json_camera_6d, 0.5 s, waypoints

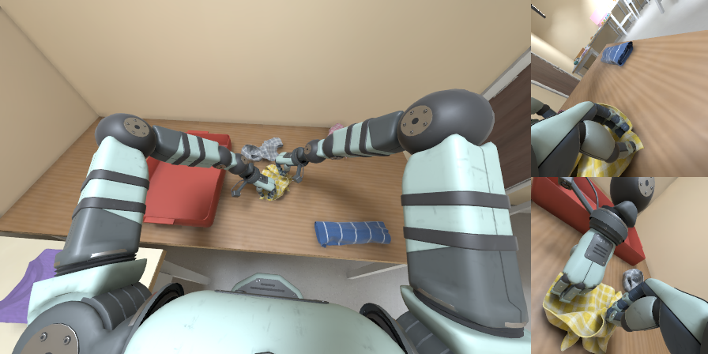R 65 -17 694, 0 57 82, -78 -52 36, 0, tips 13 33 105, 18 38 104, 7 41 107, -8 36 47. L 3 73 711, 0 56 83, -100 -7 4, 14, tips 12 -24 105, 20 -51 105, 5 -50 105, -8 -34 55. Base. Head 5 55. Camera 639, 0 -57 -82
{"right": {"position": [0.065, -0.017, 0.694], "rotation": [-0.629, 0.637, -0.446, -0.777, -0.519, 0.355], "gripper": 0.000, "thumb": [0.013, 0.033, 0.105], "index": [0.018, 0.038, 0.104], "middle": [0.007, 0.041, 0.107], "ring": [-0.008, 0.036, 0.047]}, "left": {"position": [0.003, 0.073, 0.711], "rotation": [-0.079, 0.824, -0.561, -0.997, -0.066, 0.044], "gripper": 0.014, "thumb": [0.012, -0.024, 0.105], "index": [0.020, -0.051, 0.105], "middle": [0.005, -0.050, 0.105], "ring": [-0.008, -0.034, 0.055]}, "base": [0.000, 0.000, 0.000], "head": [0.088, 0.961]}

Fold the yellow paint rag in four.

{"right": {"position": [0.064, -0.017, 0.694], "rotation": [-0.628, 0.639, -0.445, -0.778, -0.518, 0.354], "gripper": 0.000, "thumb": [0.015, 0.055, 0.096], "index": [0.017, 0.031, 0.101], "middle": [0.003, 0.028, 0.099], "ring": [-0.008, 0.035, 0.047]}, "left": {"position": [0.008, 0.076, 0.713], "rotation": [-0.070, 0.818, -0.571, -0.998, -0.057, 0.039], "gripper": 0.000, "thumb": [0.012, -0.032, 0.104], "index": [0.020, -0.043, 0.105], "middle": [0.005, -0.041, 0.105], "ring": [-0.008, -0.034, 0.055]}, "base": [0.000, 0.000, 0.000], "head": [0.087, 0.961]}
